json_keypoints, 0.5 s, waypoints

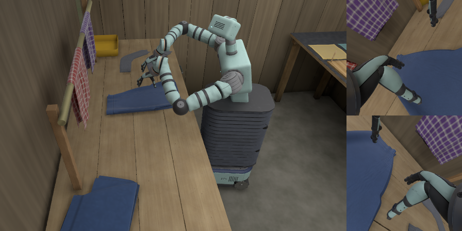R 588 -86 922, -1 0 -100, 99 13 -1, 81, tips 13 -10 103, 18 89 104, 3 89 105. L 590 90 922, 0 0 -100, -99 14 1, 81, tips 13 11 103, 18 -88 105, 3 -90 105. Base. Camera 410 1481 1893, 0 -75 -66, -100 -4 4
{"right": {"points": [588.2, -86.3, 1042.5, 537.7, -93.0, 922.8, 637.4, -79.6, 922.2], "thumb": [13.0, -10.4, 103.0], "index": [17.6, 89.3, 104.1], "middle": [3.4, 89.4, 105.1]}, "left": {"points": [590.1, 89.5, 1041.7, 539.8, 97.0, 921.9, 639.3, 82.4, 921.4], "thumb": [12.7, 11.1, 102.8], "index": [17.6, -87.6, 104.8], "middle": [3.4, -89.6, 105.2]}, "base": [0.0, 0.0, 0.000]}

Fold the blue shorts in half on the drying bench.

{"right": {"points": [587.8, -86.3, 1042.8, 537.4, -93.0, 923.0, 637.1, -79.5, 922.5], "thumb": [13.1, -10.3, 103.0], "index": [17.6, 89.9, 103.7], "middle": [3.3, 90.0, 104.8]}, "left": {"points": [590.0, 89.7, 1041.8, 539.6, 97.2, 922.1, 639.2, 82.6, 921.6], "thumb": [12.8, 11.0, 102.8], "index": [17.8, -89.4, 103.5], "middle": [3.0, -89.9, 105.5]}, "base": [3.2, -35.4, 0.162]}
